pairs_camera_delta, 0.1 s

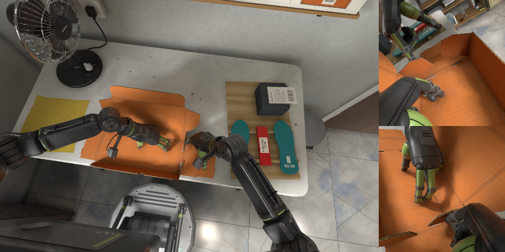R 23 106 758, -14 59 80, -55 -72 43, 72, tips 15 -12 123, 14 105 124, 6 43 75, -10 40 66, -22 39 60. L -145 86 814, 3 47 88, -100 -2 4, 95, tips 12 10 123, 24 -99 125, 6 -101 124, -10 -41 63, -22 -39 57. Base. Camera 809, 1 -35 -94

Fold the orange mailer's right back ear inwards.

R: position x=-29 y=-11 z=+5 rotation rx=-0.2 ry=-0.3 rz=-0.1 thumb thumb_x=+0 thumb_y=+0 thumb_z=+0 index index_x=+2 index_y=+0 index_z=+0 middle middle_x=+0 middle_y=+0 middle_z=-1 ring ring_x=+0 ring_y=+0 ring_z=+0 little little_x=+0 little_y=+0 little_z=+0 | L: position x=-5 y=+11 z=+12 rotation rx=-1.1 ry=-0.5 rz=+0.3 grip=-15 thumb thumb_x=+3 thumb_y=-5 thumb_z=+2 index index_x=+0 index_y=-1 index_z=+0 middle middle_x=+0 middle_y=+1 middle_z=+1 ring ring_x=+0 ring_y=+0 ring_z=+0 little little_x=+1 little_y=+0 little_z=+0 | base forward=+0 left=+0 turn_left=+0.0
